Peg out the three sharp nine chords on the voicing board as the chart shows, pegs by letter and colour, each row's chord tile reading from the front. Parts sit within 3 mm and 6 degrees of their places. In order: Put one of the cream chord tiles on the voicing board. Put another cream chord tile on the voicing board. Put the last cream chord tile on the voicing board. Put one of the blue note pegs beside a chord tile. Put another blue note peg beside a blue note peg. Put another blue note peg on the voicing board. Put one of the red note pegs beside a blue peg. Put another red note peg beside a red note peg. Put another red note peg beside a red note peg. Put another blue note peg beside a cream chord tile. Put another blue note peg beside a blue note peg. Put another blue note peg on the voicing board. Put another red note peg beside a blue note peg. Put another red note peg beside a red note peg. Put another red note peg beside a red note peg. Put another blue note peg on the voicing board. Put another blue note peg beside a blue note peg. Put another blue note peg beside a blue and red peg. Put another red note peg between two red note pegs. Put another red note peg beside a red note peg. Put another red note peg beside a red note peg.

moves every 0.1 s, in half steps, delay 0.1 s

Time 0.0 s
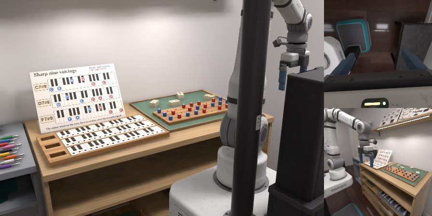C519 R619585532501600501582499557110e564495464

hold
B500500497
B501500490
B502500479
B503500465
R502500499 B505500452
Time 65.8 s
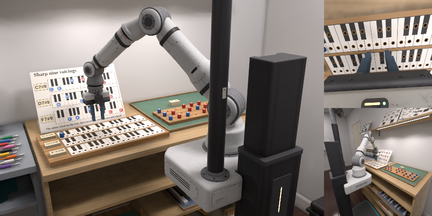C519 R429633583499600500586501550031e496522545

R597500550
R597500550
R597498550
R597498550
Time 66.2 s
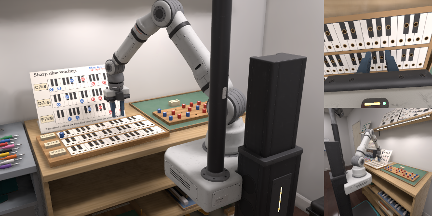C519 R450633594499600500586501550031e507516549

R597500550499502498500
R597500550
R597500550
R597498550
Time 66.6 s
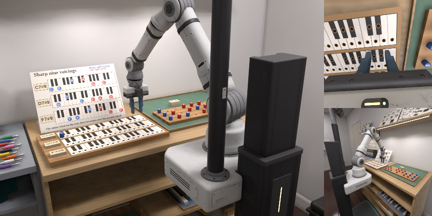C519 R471633606500600499587501550031e518513554

R597500550
R597500550
R597498550502502499500
R597500550
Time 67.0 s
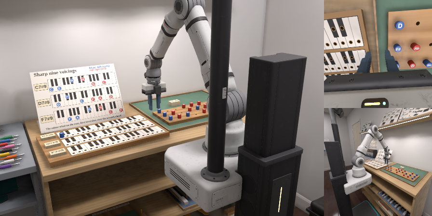C519 R493633617500600500587500549031e528511558

R597500550
R597500550
R597500550
R597500550500502500500
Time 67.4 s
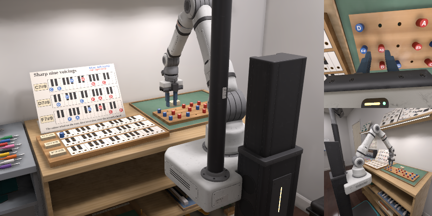C519 R514633628500600500587500549031e537512564

R595500551
R595500551
R597500550
R597500552
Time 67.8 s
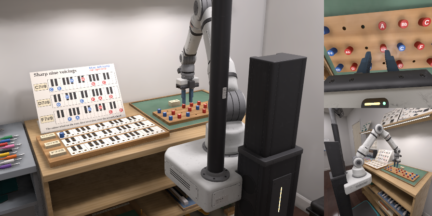C519 R532633638499600500588501548031e544514568

R597500550
R597500550
R597500550
R597500550500502500500
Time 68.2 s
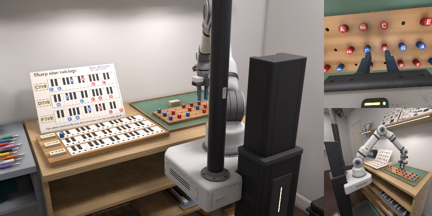C519 R556633651500600500588500548031e556519576

R595500551
R595500551
R594502549
R584508544
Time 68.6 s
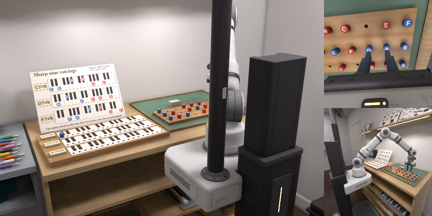C519 R574633661499600499588501547031e564525582

R566514535
R544516524
R523518511
R510514505
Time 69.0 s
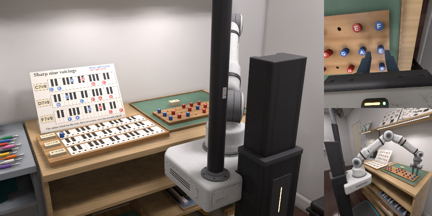C519 R587636668499600499588501547031e571533587

R503506501
hold
hold
hold
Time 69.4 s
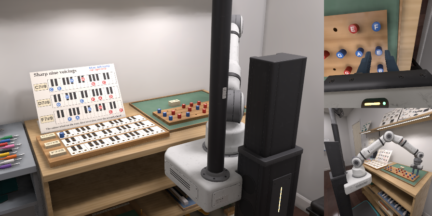C519 R587637668500600500588500547031e572534588

R501508502
R501516502
R501524502
R500524500
R500520500
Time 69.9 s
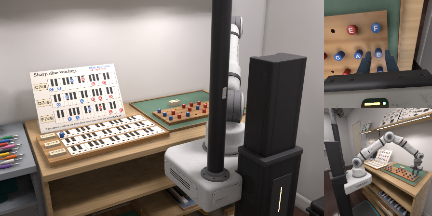C519 R588640668500600500588500547031e572536590

R500512500
R499506498
hold
hold
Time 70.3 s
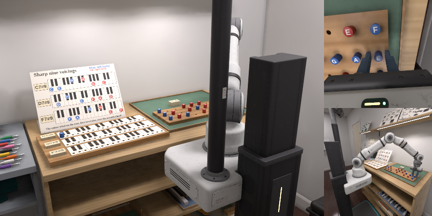C519 R587644668500600500588500547031e572537591

R502500499500500500469
hold
R500500500
hold
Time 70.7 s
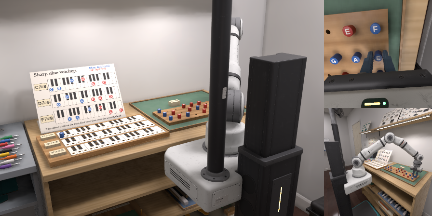C519 R588644668500600500588500547019e572537591

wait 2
R500498500
R500492500
R500482500
R500470500
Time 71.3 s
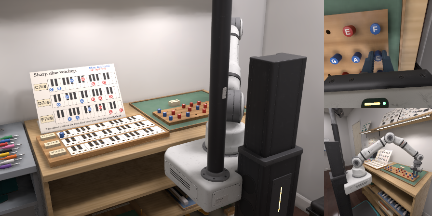C519 R588643668500600500588500547017e572536590

R497462497
R480454490
R459454478
R432462466
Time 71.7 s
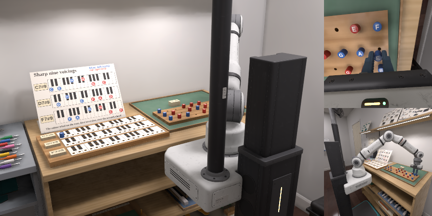C519 R585634667500600500588500547017e569530586

R411478454
R403490450
R403496448
R403498448
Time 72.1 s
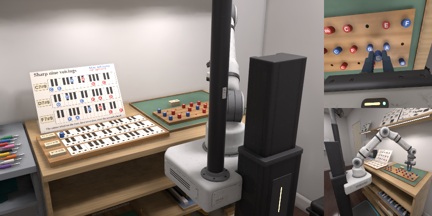C519 R568630658500600500588500547017e562523580

R403498448500498500500
R403498448
R403500448
R403500448
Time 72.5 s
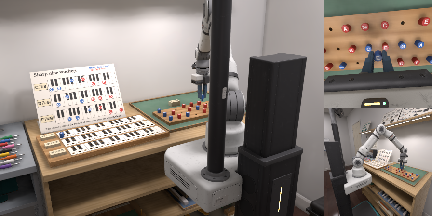C519 R547630647500600500588499548017e552516572

R401500450
R401498450
R403498448
R403500448
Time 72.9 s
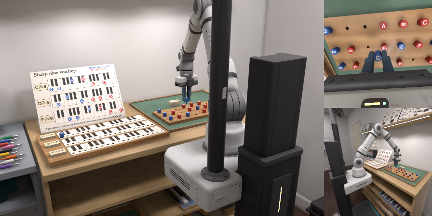C519 R526630635500600500588499548017e543512566

R403500450500498500500
R403500450
R403498450
R403500448
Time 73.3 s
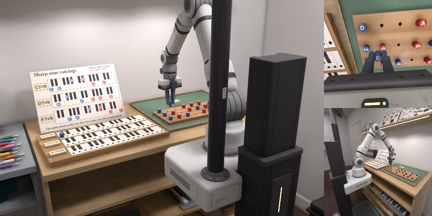C519 R504630624501600501587499549017e533511560

R403500448
R403500450
R403500450
R401500450498498501500
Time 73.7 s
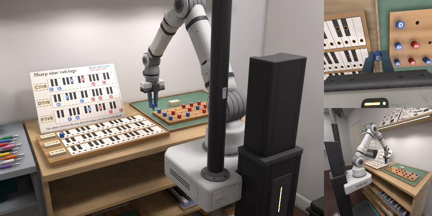C519 R481630611501600500587499549017e522511554

R401500450
R403500450
R403498448501500502500
R403500448
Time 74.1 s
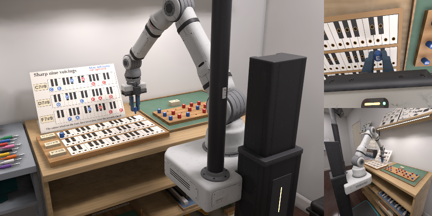C519 R459630600501600500587499549017e511514550

R403500450
R401500450500498500500
R401498450
R403500448
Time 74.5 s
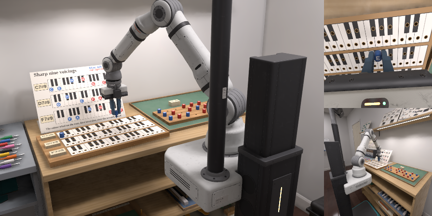C519 R438630588501600500587499550017e500519546

R403502450
R403502450
R401502450499498503500
R403508450
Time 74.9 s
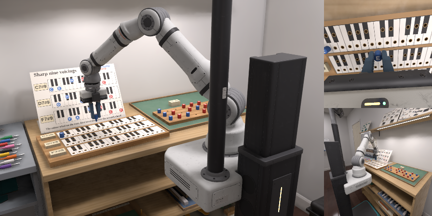C519 R416630577501600500586499550017e488528542

R411516454
R431528462
R451534474
R475532487
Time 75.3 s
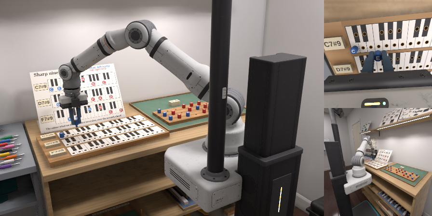C519 R400634568500600500586500551017e480536539

R492524496
R500512500
hold
hold
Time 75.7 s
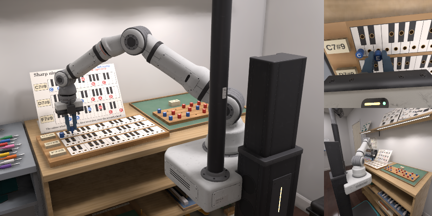C519 R397639566500600500586500551017e476540539

hold
R502502499
R502506499
R500508500
R500510500
